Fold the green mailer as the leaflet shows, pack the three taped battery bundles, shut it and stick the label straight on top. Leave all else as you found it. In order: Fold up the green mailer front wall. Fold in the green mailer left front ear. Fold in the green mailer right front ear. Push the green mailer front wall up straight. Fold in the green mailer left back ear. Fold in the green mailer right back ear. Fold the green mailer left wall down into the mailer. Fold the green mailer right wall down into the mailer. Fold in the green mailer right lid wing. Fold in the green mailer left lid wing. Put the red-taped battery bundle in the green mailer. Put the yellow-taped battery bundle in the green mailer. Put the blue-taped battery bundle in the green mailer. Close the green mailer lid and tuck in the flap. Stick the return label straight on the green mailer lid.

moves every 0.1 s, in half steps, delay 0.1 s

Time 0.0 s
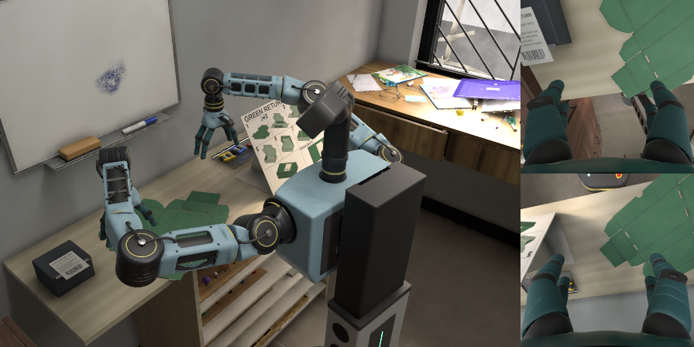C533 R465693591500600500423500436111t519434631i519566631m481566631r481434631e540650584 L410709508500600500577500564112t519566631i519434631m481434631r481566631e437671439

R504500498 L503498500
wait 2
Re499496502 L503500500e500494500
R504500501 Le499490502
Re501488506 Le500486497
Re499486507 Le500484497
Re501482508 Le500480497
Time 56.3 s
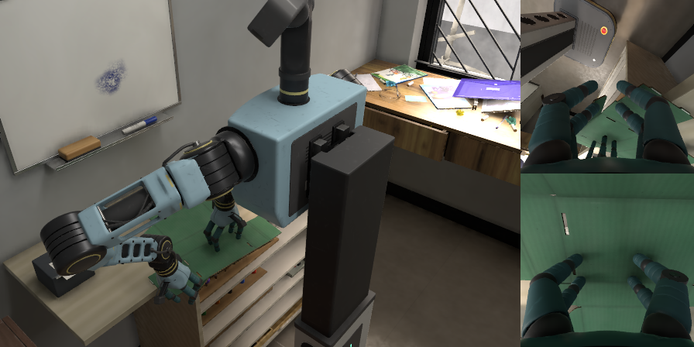C533 R471746541495600505427499432067t519459631i519543631m481539632r481459632e539679575 L450746484523595523406516531024t519520631i519480631m481481630r481520631e415643419

Rt500506500i500491500m500493499r500509499 L496502549m500498501
Rt500507500i500489500m500491499r500510499 L472498547m500497501
Ri500490500m500492500r500509500 L466492547
Rt500505500i500492500m500494500r500508500 L469486550502504501500
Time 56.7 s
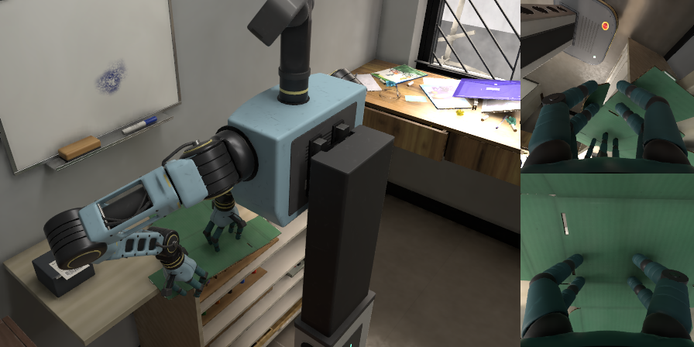C533 R471747541494600505427499432063t519462631i519541631m481538630r481458631e539678575 L451746490524595522406517530025t519520631i519479631m481480631r481520631e413645425

Rt500501500i500495500m500497501 L480482559503510503500m500500501
Rt500495500i500504500m500504502r500504501 L489484566506522505500i500504500m500501500
Rm500506502r500505501 L499488567509530508500m500501500
Rm500507503r500506501 L506494562511538509500i500501502e487502549
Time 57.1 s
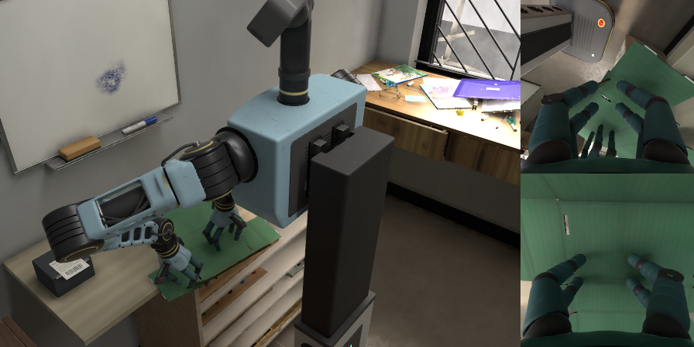C533 R471746540493600505427498432057t519463631i519537631m481536629r481455630e540678575 L448742497524595521409515538022t519520631i519482629m481480632r481520631e411644429

Rt500498500m500507503r500507501 L515498554512540510500e490504549
Rm500505502 L517498545512542510500i500498502
L522498539511540509500
Rt500497501r500506502 L530500536511538509500
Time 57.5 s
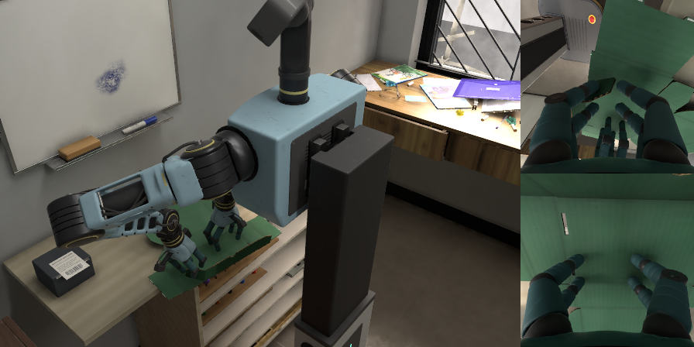C533 R471747541494600505427499432062t519462631i519540631m481539630r481458630e540679575 L451741505524595522419507558023t519520631i519481631m481480631r481520631e410645437

Rm500505502 L540506531509532508500
Ri500502501 L548512524506522505500
Rt500496500m500506502r500507501 L544514516503512503500i500498500
L529510509
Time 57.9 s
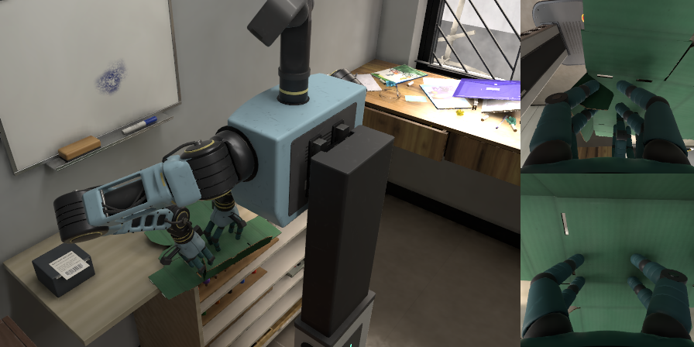C533 R471747541495600505427500432062t519461631i519539631m481539631r481458631e539679575 L457742510523595522430500572022t519520631i519481632m481480631r481520631e410647444

L502504507i500497500
Rt499496500m500507501r500508500 L470498511i500494501
Ri500502500 L449486512i500493501e490472494
Rm500507501 L445468506i500494501m500502499e487462484
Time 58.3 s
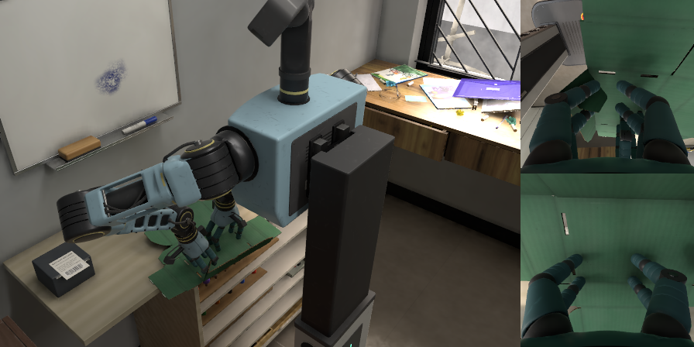C533 R471747541494600505427499432065t519459631i519540631m481539631r481459631e540679576 L457742511524595522431500573023t519520631i519481631m481479632r481520631e410649445

Rr500508501 L455460501i500496501e488462480
Rt500498501 Li500501500
Rm500507501
L495498503
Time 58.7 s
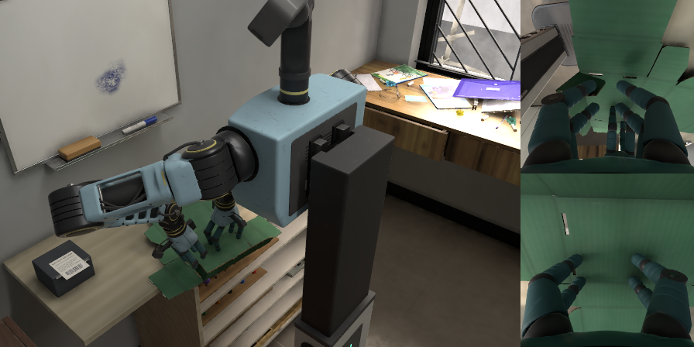C533 R471747541495600505427499432065t518459631i519540631m481540631r481459631e540679576 L451737511523595523431500572026t519520631i519478632m481481631r481520631e408643442

hold
hold
Rr500508500 L491478498
Rt500498500 L487458494i500501500
L487458494
